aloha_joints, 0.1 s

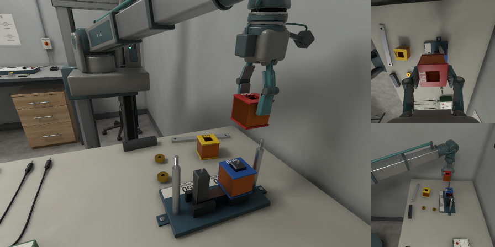R joints -22 101 178 178 0 -100 -67, 794 302 221, 0 1 -100, 100 -2 0, 57. Torso joints 610. Camera 1096 37 349, -84 33 -42, 36 93 2
[-0.385, 1.755, 0.178, 0.178, 0.005, -1.753, -1.162, 0.59, 0.610]

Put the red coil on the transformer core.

[-0.294, 1.747, 0.175, 0.175, -0.003, -1.750, -1.271, 0.49, 0.610]
